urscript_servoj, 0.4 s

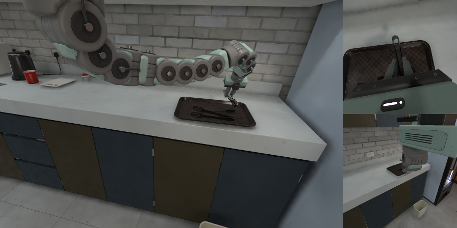R joints 28 26 15 7 35 -31 -58, 722 -466 101, 52 8 -85, 16 -99 0, 20. Torso joints 269. Base. Camera -258 -312 438, 87 17 -46, 21 -98 4
servoj([0.4836, 0.4581, 0.2608, 0.1287, 0.6025, -0.5454, -1.0145])
rq_move(209)
set_torso([0.269])
set_base([0.000, 0.000, 0.0000])

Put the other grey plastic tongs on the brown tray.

servoj([0.2242, 0.3669, 0.4106, 0.2332, 0.6807, -0.5453, -0.4551])
rq_move(232)
